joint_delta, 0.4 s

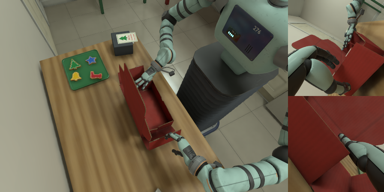R joints 20 39 -49 117 5 -66 80, 451 -118 19, 40 9 -91, 89 20 41, 26, tips 47 87 62, 22 119 83, 3 132 82. L joints 29 47 -14 87 134 -81 -60, 492 216 119, 26 -46 -85, 2 88 -47, 45, tips 13 -11 105, 18 -69 105, 3 -69 105. Torso joints 294. Base. Camera 679 285 759, -25 -41 -87, -89 44 5

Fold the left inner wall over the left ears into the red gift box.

R507498494482525497493485t501500501i500501498m501469524 L472389589283692348370501t500500500i500500500m500500500 B500500500
